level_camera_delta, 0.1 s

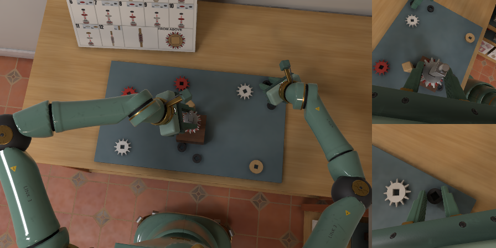R 255 1094 385, -31 82 48, 83 -2 56, 29. L -4 937 227, 57 82 8, 15 -1 -99, 39. Base. Camera 1125, -2 98 22, 100 2 0

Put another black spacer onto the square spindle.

R500499501500500500490 L500500501500500500529
